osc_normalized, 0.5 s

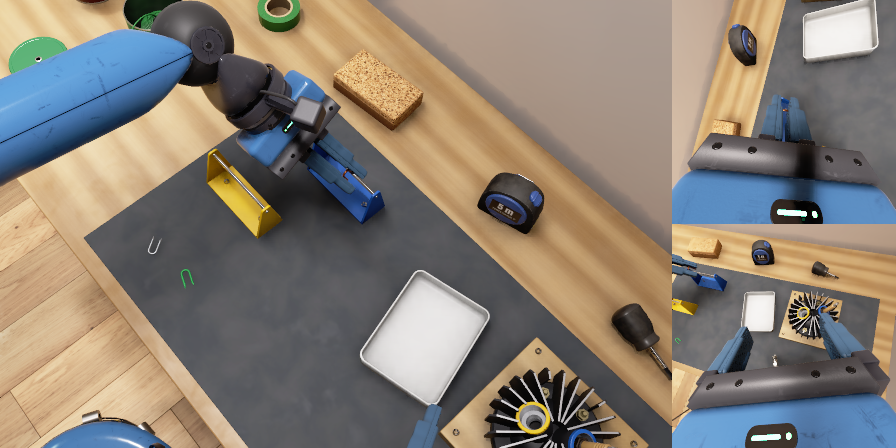R 453 -281 1022, 69 17 -70, 29 -96 5, 94. L 610 4 927, 30 -60 -74, -92 1 -39, 11. Camera 325 -226 1557, 33 28 -90, 67 -74 1

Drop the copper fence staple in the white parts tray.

[0.000, 0.000, 0.000, 0.000, 0.000, 0.000, -1.00, -0.123, -0.435, 0.013, -0.145, 0.228, 0.478, 1.00]
